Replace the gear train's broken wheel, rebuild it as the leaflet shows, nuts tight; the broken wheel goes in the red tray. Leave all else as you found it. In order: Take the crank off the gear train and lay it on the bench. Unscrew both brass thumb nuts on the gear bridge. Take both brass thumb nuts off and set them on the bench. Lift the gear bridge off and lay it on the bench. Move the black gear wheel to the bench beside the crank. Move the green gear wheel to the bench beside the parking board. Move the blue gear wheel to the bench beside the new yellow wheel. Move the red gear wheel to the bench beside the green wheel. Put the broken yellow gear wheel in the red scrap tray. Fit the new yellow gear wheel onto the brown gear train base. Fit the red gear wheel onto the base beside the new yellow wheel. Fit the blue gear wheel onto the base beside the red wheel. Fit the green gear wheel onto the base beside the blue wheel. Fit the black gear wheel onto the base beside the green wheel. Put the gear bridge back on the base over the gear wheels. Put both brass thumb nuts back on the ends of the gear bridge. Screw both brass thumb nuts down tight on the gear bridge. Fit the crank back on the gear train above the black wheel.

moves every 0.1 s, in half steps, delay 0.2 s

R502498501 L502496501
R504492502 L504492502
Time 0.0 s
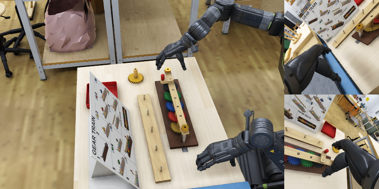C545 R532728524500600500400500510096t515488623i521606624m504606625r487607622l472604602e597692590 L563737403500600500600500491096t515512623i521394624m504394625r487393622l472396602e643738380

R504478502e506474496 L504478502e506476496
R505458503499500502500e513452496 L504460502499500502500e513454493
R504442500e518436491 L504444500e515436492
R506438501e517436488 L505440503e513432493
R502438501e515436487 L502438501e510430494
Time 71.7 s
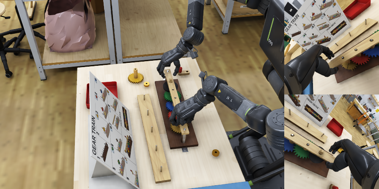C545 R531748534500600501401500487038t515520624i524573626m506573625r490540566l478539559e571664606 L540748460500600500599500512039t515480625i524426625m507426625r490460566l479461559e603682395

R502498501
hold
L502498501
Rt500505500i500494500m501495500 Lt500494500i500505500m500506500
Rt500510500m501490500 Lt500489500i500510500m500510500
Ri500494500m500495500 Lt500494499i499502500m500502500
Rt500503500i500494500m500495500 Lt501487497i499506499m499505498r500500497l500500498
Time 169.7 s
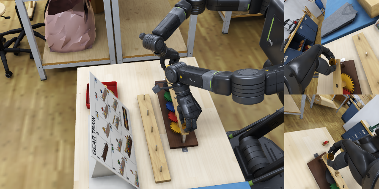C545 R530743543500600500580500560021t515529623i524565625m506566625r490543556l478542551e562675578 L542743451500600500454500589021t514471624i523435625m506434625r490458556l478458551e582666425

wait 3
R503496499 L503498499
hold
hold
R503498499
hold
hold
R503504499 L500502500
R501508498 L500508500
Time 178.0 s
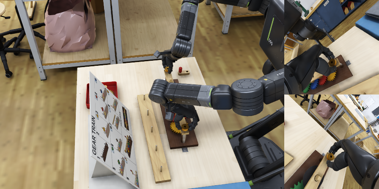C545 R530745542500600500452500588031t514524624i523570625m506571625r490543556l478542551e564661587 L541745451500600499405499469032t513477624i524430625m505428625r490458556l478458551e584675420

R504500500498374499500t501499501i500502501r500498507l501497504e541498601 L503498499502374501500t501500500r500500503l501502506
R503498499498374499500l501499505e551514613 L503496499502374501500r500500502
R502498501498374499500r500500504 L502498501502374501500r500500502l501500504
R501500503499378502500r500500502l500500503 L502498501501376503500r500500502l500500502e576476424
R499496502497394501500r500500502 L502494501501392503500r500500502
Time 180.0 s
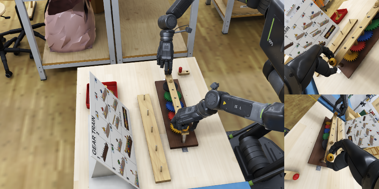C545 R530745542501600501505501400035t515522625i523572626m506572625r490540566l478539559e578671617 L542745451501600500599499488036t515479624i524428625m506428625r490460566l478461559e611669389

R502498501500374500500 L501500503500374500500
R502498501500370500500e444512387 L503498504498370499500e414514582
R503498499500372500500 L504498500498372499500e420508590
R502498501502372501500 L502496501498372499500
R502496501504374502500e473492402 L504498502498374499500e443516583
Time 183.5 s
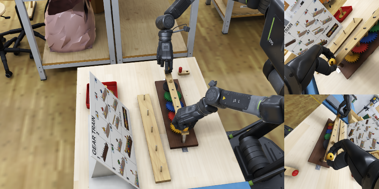C545 R530745543500600500486500401021t515528624i524564625m506565624r490542556l478542551e580669619 L542745451502600500595498469020t516471624i524436625m506435624r490458556l478458551e609658391

R501500498502552501500 L500498496501550503500e493470514
R501500498500544500500 L498498495499544502500e503512495
R501500498500540500500e496454485 L497498496499542502500
R501500498502540501500e497478492 L497498496500542500500t498483495i498508498r500499499e517568475
R501500498502540501500e504504506 L499498497502540501500
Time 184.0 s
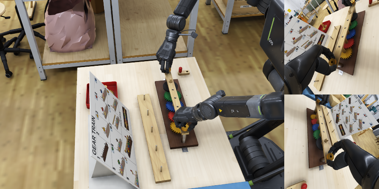C545 R530745543501600500446500416021t515528624i524564625m506565624r490543556l478542551e581658618 L542745451501600499573499432020t516470624i524436625m506434624r490458556l478458551e609656392

R501500498500550500500e506540519 L500498496502548501500
R501500498500564500500e507570521 L499498497500564500500e502536496
R500500500500576500500e504586515 L499498497500578500500e478554513
R498500499502592501500 L497498496500592500500
R498500499502610501500 L497498496502608501500t497483494i499508497e439546550
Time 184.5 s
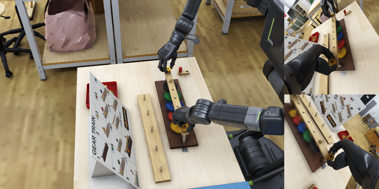C545 R530745543501600500414501448021t514529624i523564625m506565624r490543556l478542551e582667622 L542745451501600499535499406021t516471624i523436625m506434625r490457556l478458551e608669390

R498498499502622501500 L499498497502622501500
R498500499502626501500 L498498499500626500500
R499500502503628499500e440522401 L500498500500628500500e421512597
R499498502503632499500 L499498502500630500500
R499498502503632499500e454520399 L499498502500630500500e437496600
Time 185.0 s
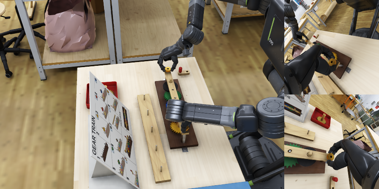C545 R530745542501600498409501542021t513528624i523564625m506565624r490543556l478542551e571676607 L542746451500600499442499418020t514470624i523436624m506434625r490457556l478458551e592677406

R502500501503630499500t505521493e461496400 L501498503498630499500
R504498502503628499500e465460400 L502496501498630499500
R504498502504628497500e473440402 L502496501498630499500
R502496501503608499500e484456425 L502496501498608499500
R503496499501564498500 L504496502498564499500
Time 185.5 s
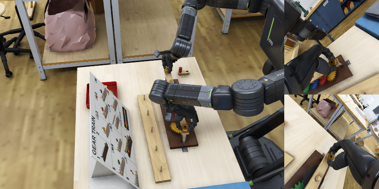C545 R530746542499600499494501600021t514529624i523564625m506565624r490543556l478542551e563671584 L541746451499600500401499512020t514471624i523437624m506434624r490457556l478458551e581675424

Lt501484495i499505498m500508497
Lt500487497i499503499m500507498
Lt500485496i499504499
Rt504516495i499493498m500492497 Lt500487497
R502498501500500500500t501506499i499497499m500497499 Lt500495499i500502500m500503499
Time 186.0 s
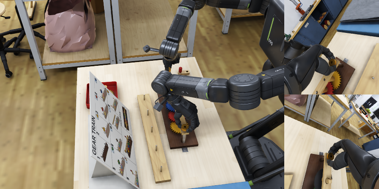C545 R530746542500600500522500598021t514529624i524565625m506566625r490543556l478542551e562669579 L541746451500600500408500539021t514472624i523436624m506434625r490457556l478458551e581673426

Rt499500500i500501500m500501500 Lt500500499i500499500m500499500
Rt499499500i500501500 Lt500501500
R502498501500496500500t500499500i500502500m500502500 L502498501500494500500t500501500i500498500m500498500
R502498501500458500500t500498500i500502500m500502500 L502498501500456500500t500501500i500497500m500497500
R502498501500412500500t501495500i500505500m500505500r500499501l500500501e506472528 L502498501500412500500t500503500i500496500m500496500
R504498502500382500500t501494500r500498504l500499504 L503498499500382500500e516520463
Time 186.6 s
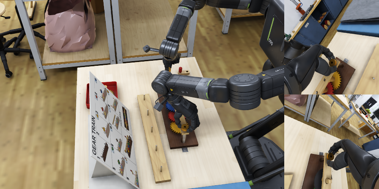C545 R530746542500600500519500598026t514527624i524567625m506568625r490543556l478542551e562668580 L541745451500600500407500536026t514474624i523435625m506433625r490457556l478458551e581674426

R504496502500374500500t501495500m500502500l501497504 L503498499499374502500t500503500i500498500r500500501l500500501
R504496502500374500500t500498500r500499506l501499504e525462571 L503498499499372502500i500498500m500499500r500502504e540508424
R502498501500374500500i500501500 L502498501502372501500i500498500m500499500r500501504l501502505
R503500499498374499500l500500502 L502496501502372501500t501501500i500498500r500502506l500501503e563496404
R503500499498374499500m500501500r500500502l500500502e549504607 L503498499502372501500i501498501m500499500r500501505l501503504
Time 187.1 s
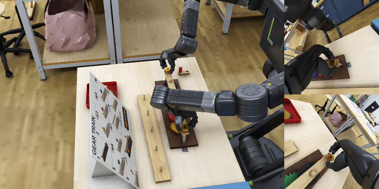C545 R530745543500600500428500570036t515521624i524572625m506572625r490541561l478540555e567659594 L542746451500600498419499442033t514478624i523430624m506429625r490458558l478458552e589677412

R502498501498374499500r500500502 L502496501501372503500r500500504l501502503
R501496503499374502500r500500502l500500502e556494586 L502496501501374503500r500500502l501501504e583476418
R501498503497388501500r500500502 L502496501501388503500r500500502
R501498503497404501500l501500501e525464521 L502496501502404501500
R500498500498418499500r500499501l501500501 L502496501501416503500e531454478
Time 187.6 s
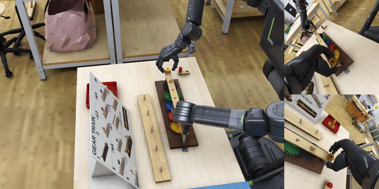C545 R530746542501600501404501471037t515521624i524572625m506573625r490541565l478540558e578658615 L542746451501600498511498401035t515478624i524428625m506428625r490459564l479462558e606672392

R497496501498434499500e495436466 L502498501502432501500r500500501
R495494502497452501500e494460472 L502498501502452501500
R496496503499464502500e498494495 L502498501502464501500
R500498500500468500500 L504496502499466502500
R503498499500466500500 L503496504500466500500e496472507
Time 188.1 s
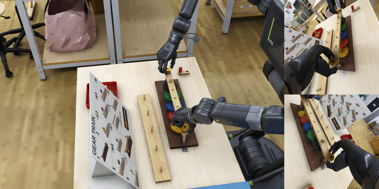C545 R530746542501600500436501423037t515521624i524572625m506573625r490540566l479540559e579648612 L541746450501600500564499423035t515478624i524428625m506428625r490460566l479461559e611663389

R504498502498466499500e512576544 L503498504500466500500e502492501
R504498502500466500500 L502500501500466500500e505510494
R502498501500462500500e508570524 L503498499500464500500e509524487
R501498498500446500500e504584515 L503498499500448500500e512552484
R502498501498432499500 L502498501500432500500e508572488
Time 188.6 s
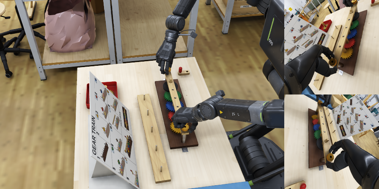C545 R530745543500600501459501409037t515521624i524572625m506573625r490540566l479540559e580662619 L542746451501600500583499444035t515478624i524428625m506428625r490460566l479461559e611661389

R502498501497420501500 L500498500499420502500
R500496500499404502500 L498496499499404502500
R500498500499386502500 L498496499500386500500
R501498498500374500500e441522403 L499498502500374500500
R503498499500372500500 L502498501498372499500
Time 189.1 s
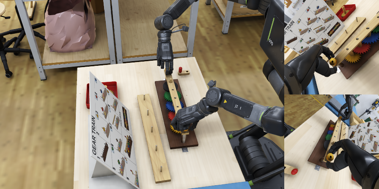C545 R530745543500600501523501403037t515521624i524572625m506573625r490540566l479540559e575677612 L542745451501600501600499505035t515478624i524428625m506428625r490460566l479461559e608674391

R503496499500372500500e446500384 L504498502498372499500e420524585
R502498501502372501500e453490383 L504498502498372499500
R500496500502372501500 L504498502498372499500e433502590
R502496501504370502500 L505500503497372496500e436468593
R502496501504372502500 L504498502497372496500e443438592
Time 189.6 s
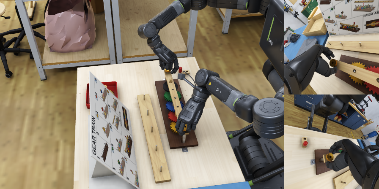C545 R530746542500600499596500473037t515521624i524572625m506573625r490540566l479540559e564677587 L541745451499600502543499590035t515478624i524428625m506428625r490460566l479461559e590679409

R501498503504376502500 L504496502498376499500e458440580
R499496502504414502500 L502492501500414500500
R499496502 L502492501500460500500e490484524
L502498501
hold
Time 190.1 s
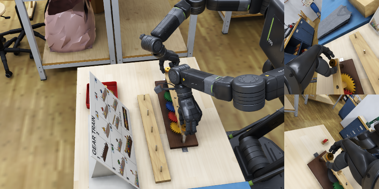C545 R530745542500600499580500559037t515521624i524572625m506573625r490540566l479540559e562673577 L542745451499600500455499590035t515478624i524428625m506428625r490460566l479461559e582670423

R502498501500500500500
R502498501
hold
Rt500505500i500495500m500496500 Lt500496500i500505500m500504500
Rt500510500i500490500m500490500 L503496499t500490500i500511500m500510500
Rt500511500i500489500m500489500 Lt500498500i499502500m500501500
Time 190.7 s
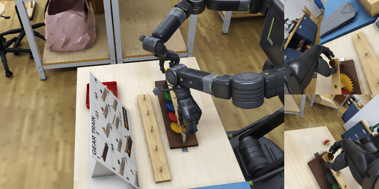C545 R530746542500600500580500560037t515521624i524572625m506573625r490540566l479540559e562673576 L542746451499600500454500589035t515478624i524428625m506428625r490460566l479461559e582669424

Rt501505499i500498499m500498499 L500496500t501492498i499503499m500502499r500500498l500500499
Rt501510497i499497498m500498498r500500497l500500498 Lt501485496i499504498m500503498r500500497l500500497
Rt502518494i498494497m500495497 Lt502480494i499508497m500508497r500500497l501500497
R502496501500522500500t502518494i499492497m500493497r500500497l501500497 L504498497500522500500r500500497
R504496500502566501500t502518494i499490497m500491497r500500497 L504498497500566500500t502481494i499508498m500509497r500500497l501499497
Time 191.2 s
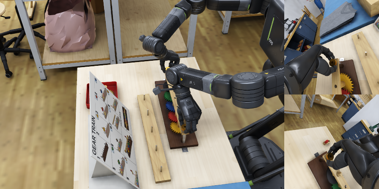C545 R530746542500600500580500560023t515528624i524566625m506566624r490540565l479540558e562673576 L541745451499600500454500589023t515472624i523435625m506434624r490460564l479461558e582669424

R504496500501604503500i499490498r500500497l501501498e505518531 L504496497500606500500e518466464
R504496500499622502500t502516496i499492499m499492498r500500497l500500498 L504496497500624500500m500507498r500500497
R503496499499628502500t502518494i498492498m499492497r500500497l500500498e517510573 L504498497500628500500r500499497l500500498e535462439
R503496499498628499500t503519494i498491497l500500498 L502498496500628500500l500500498
R504498497498628499500t503521493i498490497m500490496r500501497l500501498e536498603 L502498496500628500500
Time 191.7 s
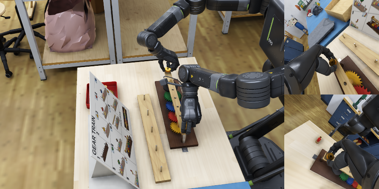C545 R530746543499600501599501485021t514529624i524565625m506566625r490540560l479540554e564677586 L541745451500600501532499595021t517472624i524437624m506435624r490460559l479460554e587662415

R504498497498628499500t503519495i499491498m500492498l500501498 L502498496502630501500t499481494r500499498l500499499e571496408
R502498496500626500500t503520494m500491498l500501498 L503498495501628503500
R502498496500626500500t503521493i499491497m500491497r500501499e561482602 L503498495501630503500
R502498496499618502500 L503498495501620503500r499499499l500499499
R502498496499602502500t502519494i498492498m500493497r500501499l500501499 L502498496500604500500
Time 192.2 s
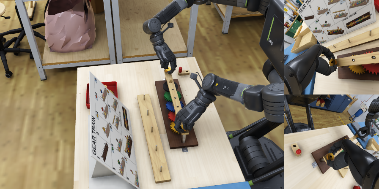C545 R530746543500600501544501410021t515528624i524564625m506565625r490541557l478541552e574675611 L541745451501600501596499528021t517471624i524436625m506435624r490458557l479459552e603660396

R501498498499586502500t503521494i498492498m499492497r500501499e530462538 L502500496502588501500e518458496
R501498498500576500500t503522493r500502499 L502500496502576501500
R501498498500560500500 L500498496502560501500e488440530
R501498498500544500500 L498498495499544502500e491470518
R501498498500536500500 L497498496499534502500
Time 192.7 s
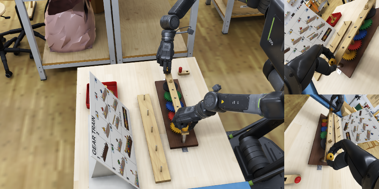C545 R530746543501600501467501406021t514528624i524564625m506565625r490543556l478542551e581666621 L542746451501600500587499451020t516470624i524436625m507434624r490458556l478458551e607649396

R501498498500534500500 L499498497500532500500
R499500497500532500500t502515496i499494498m500494498r499500500e500482496 L499498497502534501500t498482494m499508497r500499499e521568462
R499500497502532501500e502500501 L499498497502534501500e522580460
R501498498502534501500t503517495 L499498497502534501500
R501500498500542500500t503520494i499493498m500492497e506536514 L499498497500542500500e510568485
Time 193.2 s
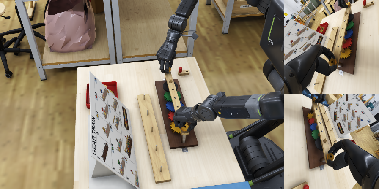C545 R530746543501600500441500419021t514528624i524564625m506565625r490543556l478542551e581660620 L542746451501600500569499428020t517471624i524436625m506434624r490457556l478458551e609659391

R501500498500560500500t504523493i499492498m500491497e508560515 L499498497500560500500e502578492
R500500500500576500500 L499498497500574500500
R500500500502590501500t505522493 L499498497502588501500t497482494
R498500499502606501500i498491497 L499498497502604501500
R498500499502620501500e446526433 L499498497502620501500e425526570
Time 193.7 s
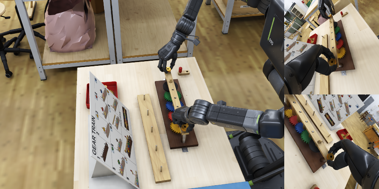C545 R530746543501600500411501454021t514529624i524564625m506565625r490543556l478542551e582670621 L542746451501600499530499405020t516470624i524436625m506434624r490457556l478458551e608674391

R498498499502628501500 L498498499500628500500
R499498502502630501500e441526403 L497498501500630500500
R499498502502630501500 L499498502500630500500e421498604
R501498503503630499500e455522402 L499498502500630500500
R502498501503628499500e461492400 L501498503498628499500
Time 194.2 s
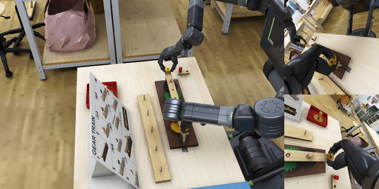C545 R530746542500600499414501551021t514528624i523564625m506565625r490543556l478542551e569677602 L542746451500600500435500424020t515470623i524436625m506433624r490457556l478458551e590678410

R502498501503628499500e465454400 L501498503498628499500
R504498502503628499500e474438404 L504498502498628499500e475480555
R504496500501612498500e483452422 L504498502498612499500
R503496499501570498500 L504496502498570499500
hold
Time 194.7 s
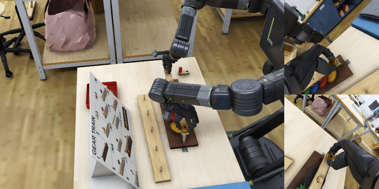C545 R530746542499600500502500600021t514529624i523564625m506565625r490543556l478542551e562669580 L541746451499600500402499520020t514471624i524437625m506434624r490457556l478458551e581674426

hold
hold
Rt502513497i500495499m500494498 Lt500489497i499504499m500505498
Rt500502500i500499500m500499500 Lt500498500i500501500m500501500
Rt500499500i500501500m500501500 Lt500501500i500499500m500499500
R502498501498492499500t500499500i499501500m500501500 L504498500500492500500t500501500i500498500m500498500
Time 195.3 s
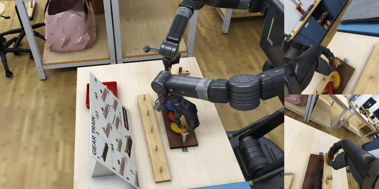C545 R530746542500600500522500598023t514528625i524565625m506566626r490543556l478542551e562669578 L541746451500600500408500539022t515472624i524436625m506434624r490457556l478458551e581673426

R502498501498454499500t500498500i499502500m500502500 L504498500500452500500t500501500i500498500m500498500
R502498501500408500500t500498500i500502500m500502500e507470530 L502498501500408500500t500501500i500497500m500497500
R504498502500380500500t500494500i500506500m500505500r500498502l501498502 L503498499500380500500t500503499i500496500m500497500e517520462
R504498500500374500500t500494500i501505500r500499504l500499503 L503498499499374502500m500498500
R502496501500374500500t501496500r501497505l501498506e525462571 L503498499499372502500e540506424
R502498501500374500500t501499500r500499506l500500504 L502498501502374501500t500502500i500498500r500502504l500501503
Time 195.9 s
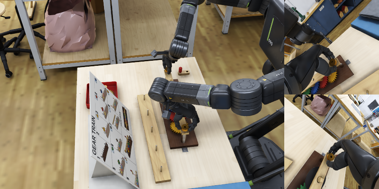C545 R530746543500600500462501592032t514523625i523570625m506571626r490542557l478541552e564662587 L542746451500600499402500479030t514475624i524432625m506430624r490457556l478458551e584677419

R502498501498374499500r500500504l500499502e542492599 L500498500502372501500t500502501i500498500m500499500r500501504e565498405
R504500500498374499500t500501500r500500504l500500502e551518613 L500498500502372501500m501499501r500502507l501502506
R502500501498374499500r500500502 L502498501501372503500m501499501r500500504e581482409
R501498503497376501500r500500502 L504496502501376503500i500499500r500500503l500500503
R499496502497392501500l501500501 L502494501501390503500t501500500m500499500r500500502l500500502
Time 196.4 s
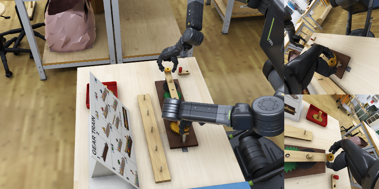C545 R530746542501600500401501511036t515521625i524572625m506572626r490540564l478540557e574660610 L541746451501600499472499404035t514478624i524429625m506428625r490459561l478460556e600676398

R501498503497410501500r500500501 L502498501502408501500r500500502l500500502e548470461
R500498500498422499500l500500501 L500498500501422503500
R497498501498436499500l500499501 L502498501501434503500r500500502e520456487
R497496501497450501500e492456471 L504496502502450501500r500501501
R499496502499462502500e496486489 L504496500502460501500r500501501
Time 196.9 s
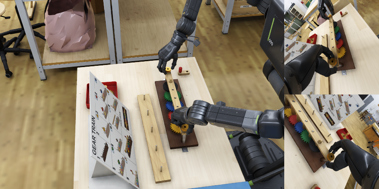C545 R531746542501600501425502433036t515521625i524572625m506572626r490540566l478540558e579652615 L541746451501600499552499414036t515478624i524428625m506428625r490459565l478461559e611668389

R499496502499464502500 L502498501500464500500
R502498501500466500500 L504498502500466500500e498480504
R502498501498464499500e511572537 L504498502500466500500e502498496
R503498499500464500500e507552526 L502498501500464500500e508516493
R504498502500454500500e504566518 L502500501500456500500e510538489
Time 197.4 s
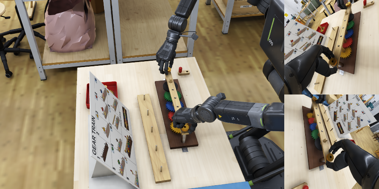C545 R530746542500600501450501413036t515521625i524572625m506572626r490540566l478539559e580657617 L542746451501600500577500436036t515478624i524428625m506428625r490460566l478461559e612661389

R503496499500438500500 L502498501500440500500e510562489
R504500502498426499500 L501500498500426500500e506570492
R500496500497414501500 L498494499499414502500
R500498500499400502500 L498496499499400502500
R501498498500386500500e446528420 L499498502500386500500
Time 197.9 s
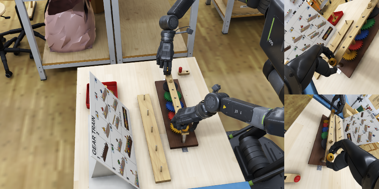C545 R530746543500600501496501400036t515521625i524572625m506572626r490540566l478539559e578671617 L542746451501600501598499478036t515478624i524428625m506427625r490460566l478461559e613674387

R501498498500378500500 L502498501500376500500
R501498498500372500500e444510387 L502498501498372499500e415522581
R502500501502372501500 L502498501498372499500
R502496501502370501500e460498386 L504498502496372498500e426514590
R502496501502372501500 L505500503497372496500e433484590
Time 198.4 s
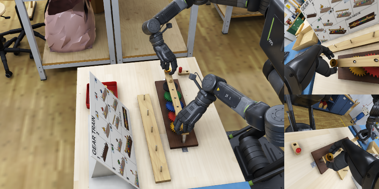C545 R530746542500600499586500450036t515521625i524572625m506572626r490540566l478539559e566677595 L541746451499600502564499577036t515479624i524428625m506427625r490460566l478461559e596680402

R502496501504372502500 L505498503497374496500e437446591
R501498503504370502500 L504496502498372499500e447426588
R501498503504386502500 L502494501498386499500e459436578
R501496503504430502500 L499492502500428500500
hold
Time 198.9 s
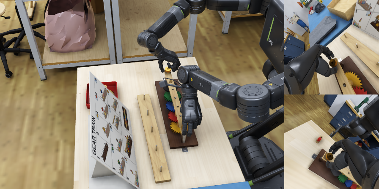C545 R530746542500600499591500542036t515521625i524572625m506572626r490540566l478539559e562674577 L542746451499600500475500597036t515479624i524428625m506427625r490460566l478461559e583671422

R501496503502494501500 L502496501
hold
L502498501500500500500
hold
hold
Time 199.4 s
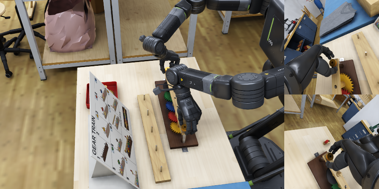C545 R530746542500600500579500561036t515521625i524572625m506572626r490540566l478539559e561673576 L541746451499600500454500589036t515479624i524428625m506427625r490460566l478461559e582669424

Rt500505500i500496500m500495500 L503498499t500497500i500502500m500504500
R500498500t500510500i500490500m500490500 L503498499500498500500t500491500i500508500m500509500
Rt500504499i500498499m500498499 Lt500489500i500510500m500511500
Rt501510498i499495499m500495498r500500498l501500499 L502498501500500500500t500499500i500499500m500501500
Rt502517495i499492498m500492497r500500497l501500497 Lt501493498i499499500m500501499r500500498l501500499
R503498499500508500500t502521493i499489497m500489496 L503500499500510500500t501485495i499502498m500504496r500500497l501500497
R504498500500548500500r500500497l501500497 L503500499500548500500t502481494i499507498m499508496e504482491
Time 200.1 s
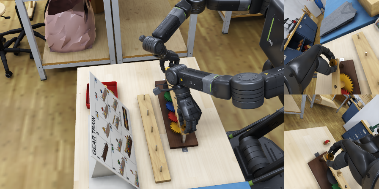C545 R530746542500600500580500561023t515528624i524567625m506567625r490540565l479539559e561673576 L541745451499600500454500589026t515474625i524433625m506434626r490460566l478461559e582669424

R504498500499592502500t501520494i498490497m500490496r500500497l501501498 L502498496500592500500r500500497
R504498500499620502500t501513497i498494499m500493498l501501498e510518547 L504496497500620500500t500481494i499507498m500510497r500500497l500500498e522458455
R503498499500626500500t501515496r500500497l500500498 L504496496500626500500i499506499l500500498
R503498499500628500500t502518495i499493498m499492497l500500498e519504579 L503498495500630500500r500500497l500499498e539462435
R504500497500628500500t501514496i499494498m499493498r500501497l500500498 L503498495500628500500t498482494l501499498
